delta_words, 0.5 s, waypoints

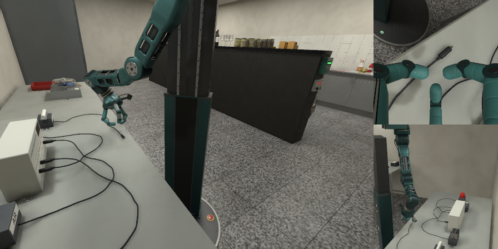R -324 373 801, 34 83 -45, -44 -28 -85, 24, tips 0 -20 137, 18 10 136, -18 10 136. Base. Camera 421, 2 41 91, 100 -5 0

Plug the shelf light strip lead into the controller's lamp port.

R right 23 down 28 near 33 tipaway 0 close 1t500500500i500500501m501500500 B500500500
